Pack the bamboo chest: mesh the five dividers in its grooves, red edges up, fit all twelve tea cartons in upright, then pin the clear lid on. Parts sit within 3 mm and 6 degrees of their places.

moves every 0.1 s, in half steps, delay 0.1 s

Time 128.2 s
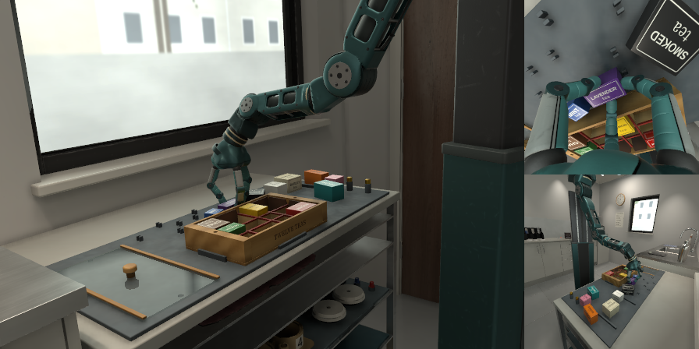C512 R481582534500600500599500484035t500473652i521512651m478513652e548505492

R503470499
R505454498
R517440492500502500500
R535436485
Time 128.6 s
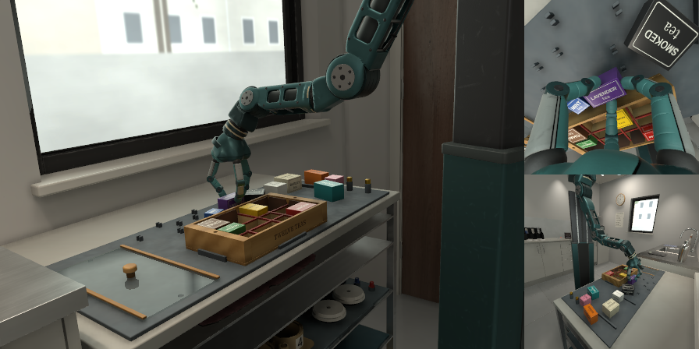C512 R481576534500600500599500484035t500473652i521512652m478513652e550507490

R563450474
R585466464
R599482457
R602494454
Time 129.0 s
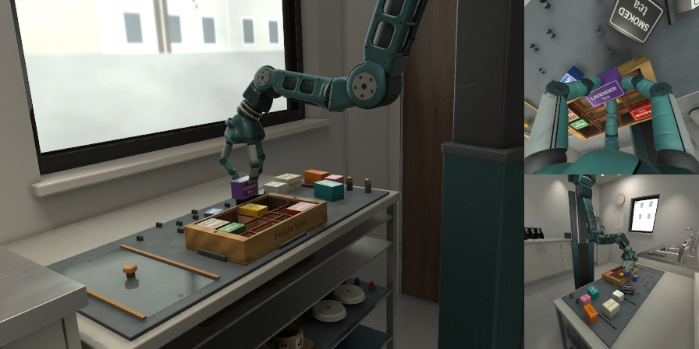C512 R493565529500600501599500483035t500473652i521512652m478513652e561512483

R588506461
R569512470
R541514483m512492494
R521516492m512492494
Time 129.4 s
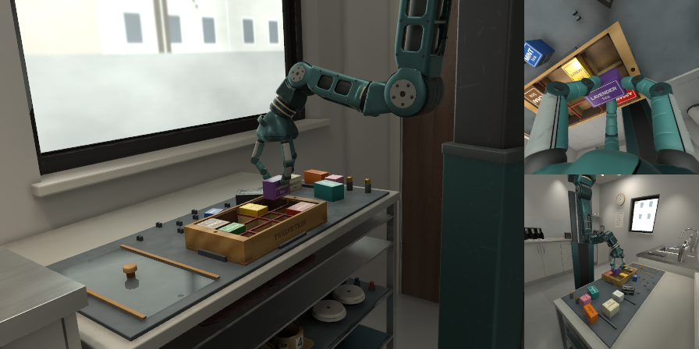C512 R512565520500600501599500483035t500473652i521512652m478513652e575515471

Ri490493495m512492494
Rm511492495
Ri490493495m511492495
R500500500i490493496m511491495
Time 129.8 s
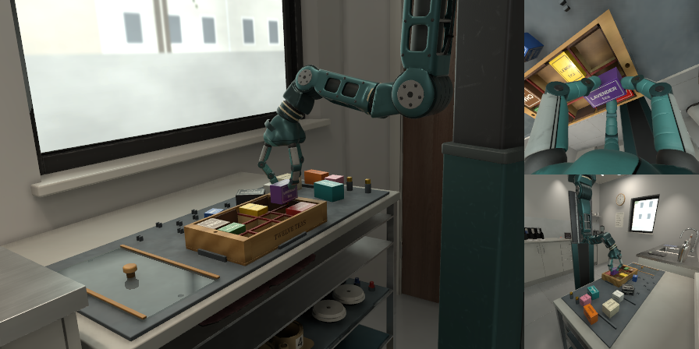C512 R514567520500600500599500483035t500473652i521512652m478513652e577515469

Ri490493496m511491495
Ri490493496m511491495
R500500500i490493495m511491494
Ri490493495m511491494
Ri490493495m511491494
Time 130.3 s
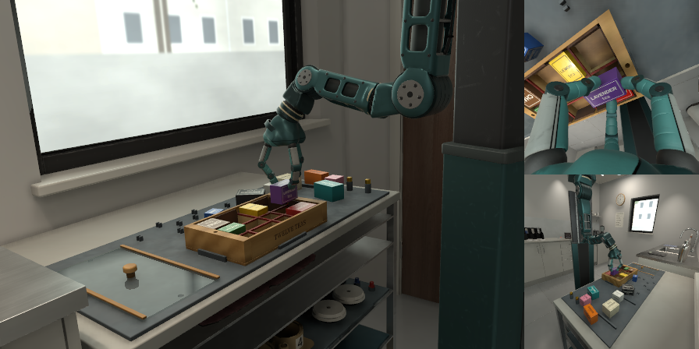C512 R514567519500600500599500483035t500473652i521512652m478513652e577515469

Rt500510496i490493495m511491495
Ri490493495m511491495
R502502501i490493495m511491495
R504504502501498503500i490493496m511491495
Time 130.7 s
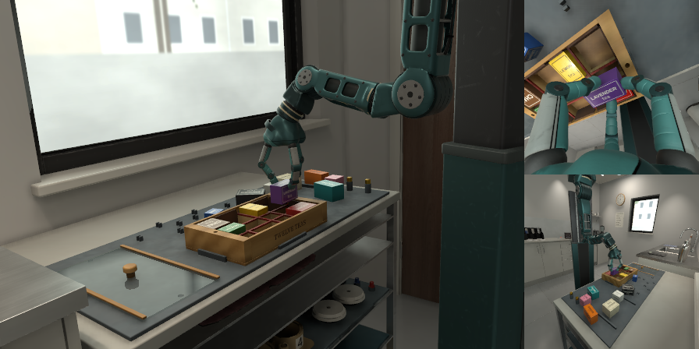C512 R514567519500600500599500483035t500473651i521512652m478513652e577515469

R504510502i490493496m511491495
R502514501500498500500i490493496m511490495
R500516500i490493496m511490495
R500516500i490493496m511490495
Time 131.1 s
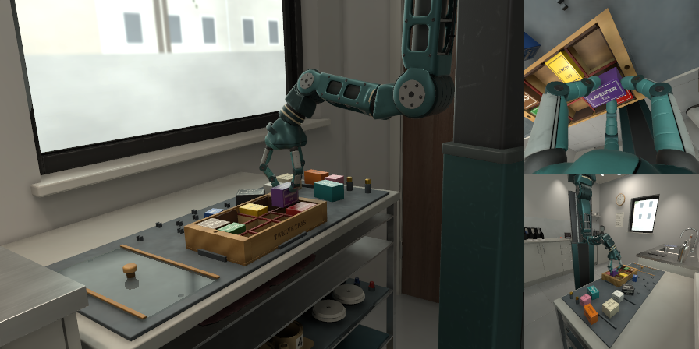C512 R515569520500600500599500484035t500473651i521512652m478513652e578515469

R501514503i490493495m511490494
R503512503i490493495m511490494
R501508503i490493495m511490494
R500506500i491493496m511490495
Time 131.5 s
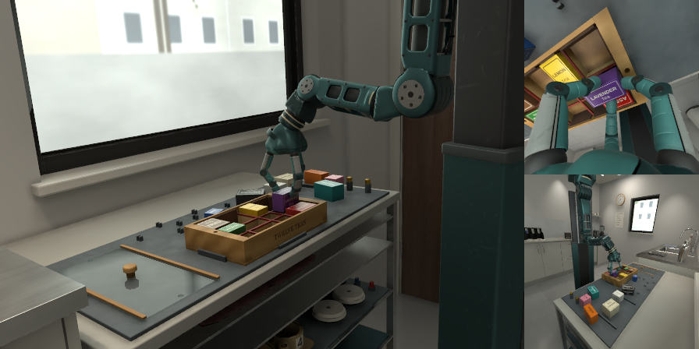C512 R515572520500600500599500485035t500473651i521512652m478513652e578515469

R500506500i491493496m511490495
R500506500i491493496m511490495
R500506500i491493495m511490494
R500506500i491493495m511490494
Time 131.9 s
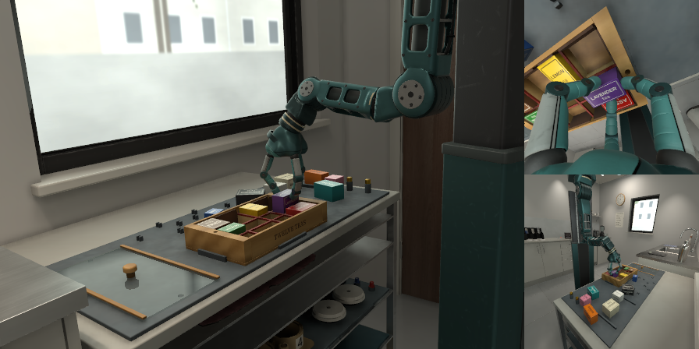C512 R515574520500600500599500484035t500473651i521512652m478513652e578515469

Ri491493495m511490494
Ri491493496m511490495
Ri491493496m510490495
Ri491493496m510490495
Ri491493496m511490494
R500504500i491493496m511490494
R500508500t500507497i493495497m508492496
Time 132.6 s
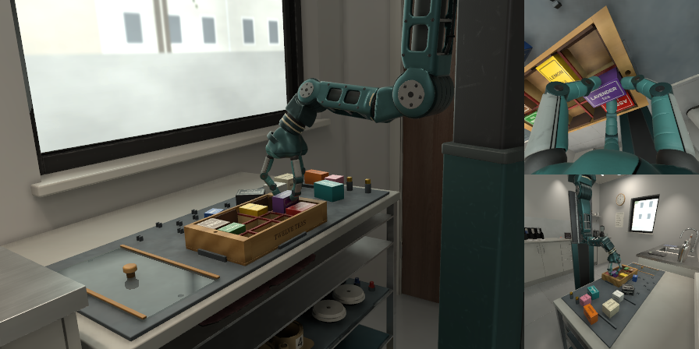C512 R515574520500600500599500484035t500473651i521512651m478513652e578515469

R500510500t500502499i498498499m503497499
R500508500t500499500i501500500m499500500
R500506500t500499500i501501500m499501500
R500502500t500499500i502501500m499501500
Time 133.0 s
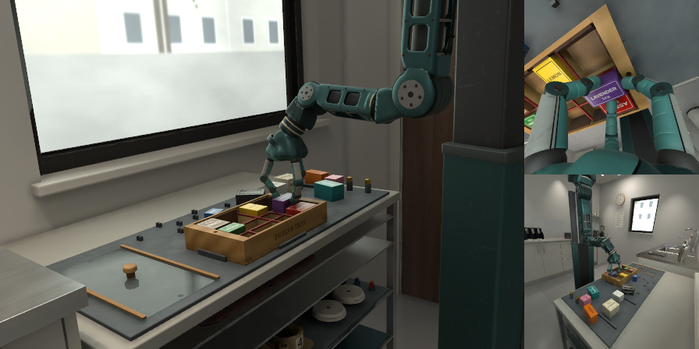C512 R515576520500600500599500484037t500472652i522513652m477513652e578515469

Rt500498500i502501500m499501500
hold
hold
R502492501t500499500i502501500m498501500
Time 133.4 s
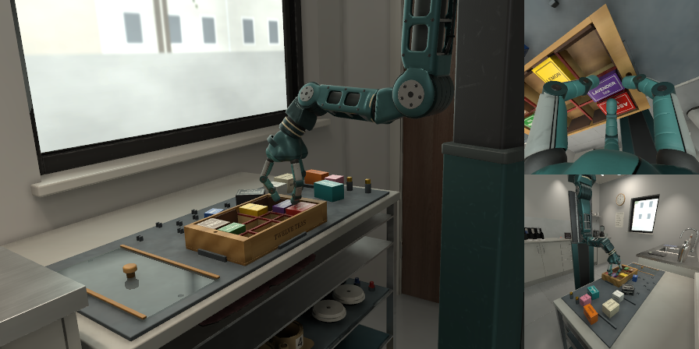C512 R515576520500600501599500484041t500470652i524514651m475514652e578515469

R506486507500504500500t500492501i509505501m492505500
R515484525500512500500t500491501i511506501m490506500
R528486546500522500500
R544492573500536500500
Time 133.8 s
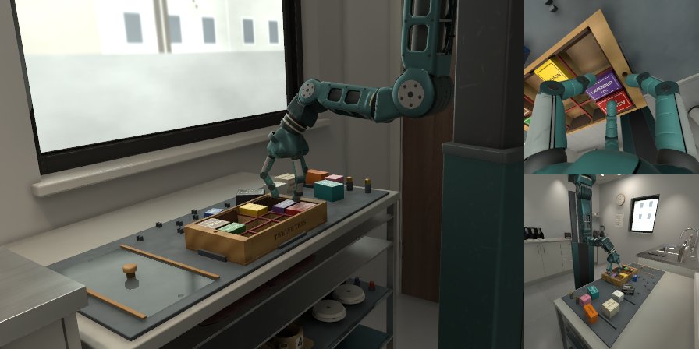C512 R517574522500600501598500481055t500463652i530517652m469518652e578515469

R557498592500546500500t500498500
R565500602500550500500
R569500609500552500500
R569500609500554500500
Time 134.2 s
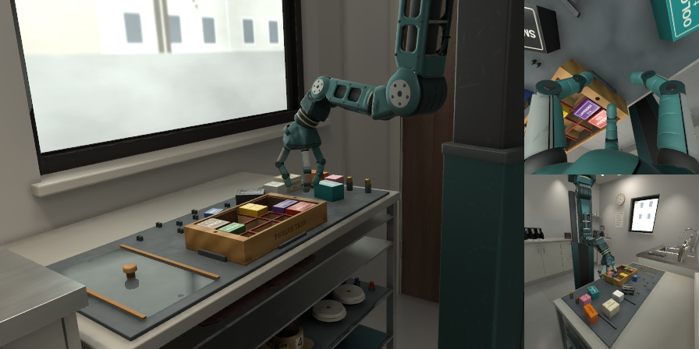C512 R528573540499600500588501452064t500460653i535520652m465520652e576515474

R566500605501552498500
R556500589501544498500
R545498571501536498500
R528498546501522498500
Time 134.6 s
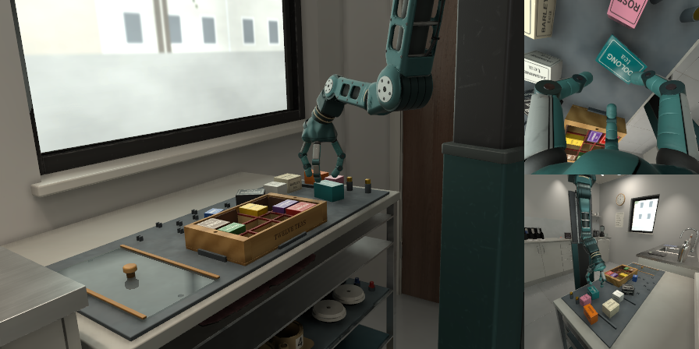C512 R541573562499600499565500424064t500459653i535520652m465520652e573513486

R512500523503510499500
R503500508503504499500
hold
hold
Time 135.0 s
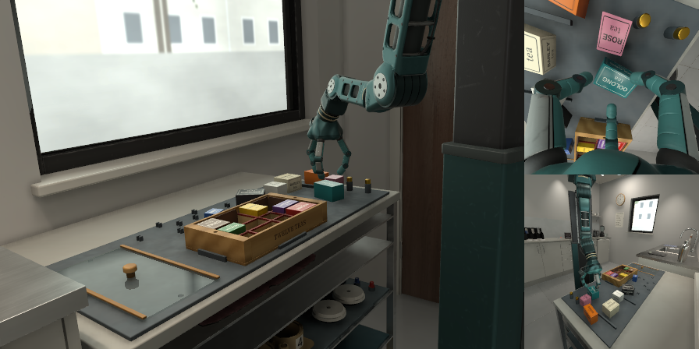C512 R545573568499600500556500417064t500459653i535520652m465520652e573512490

R500500500
hold
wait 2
R500506500
R498514499498498499500
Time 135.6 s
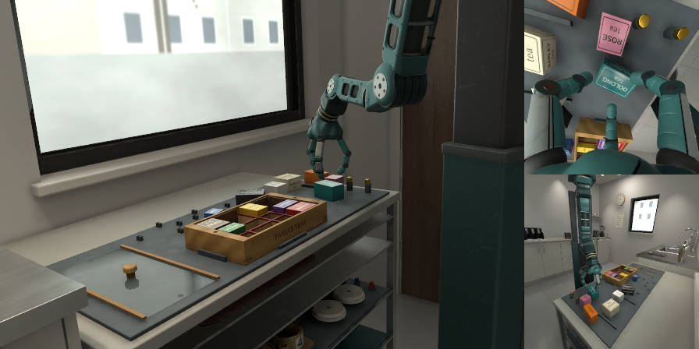C512 R545573568499600500556501417064t500459653i535520652m465520652e573512490

R498528499
R500536500
R500532500
R500520500t500503500i498499500m502499500
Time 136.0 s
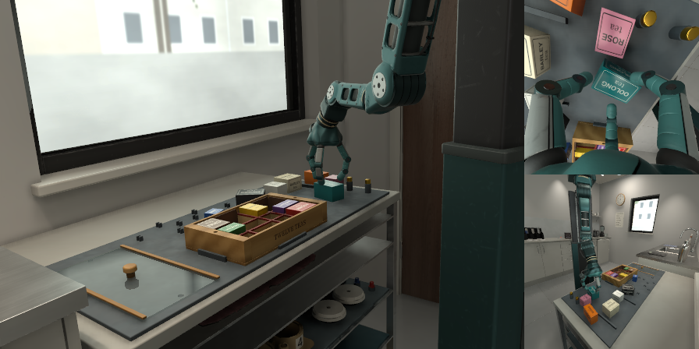C512 R545578568500600499556499417064t500459653i535520652m465520652e573512491

R500510500t500505500i496498500m504498500
R500504500t500505500
R500502500t500505500i496498500m504498500
Rt500504500i496498500m504498500
